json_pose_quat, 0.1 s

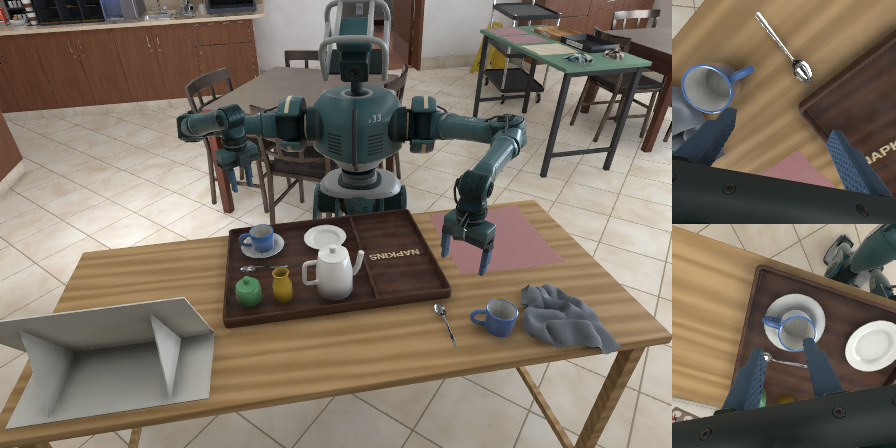R 321 -320 226, 1 0 -100, -71 70 0, 39. L 559 297 163, 0 0 -100, -61 -79 0, 93. Base. Camera 1449 109 863, -82 -11 -56, -11 99 -4
{"right": {"position": [0.321, -0.320, 0.226], "rotation": [0.003, -0.387, 0.922, 0.000], "gripper": 0.039}, "left": {"position": [0.559, 0.297, 0.163], "rotation": [0.002, 0.946, -0.325, 0.000], "gripper": 0.093}, "base": [0.000, 0.000, 0.000]}

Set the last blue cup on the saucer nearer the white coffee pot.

{"left": {"position": [0.571, 0.314, 0.155], "rotation": [0.002, 0.922, -0.386, 0.000]}}
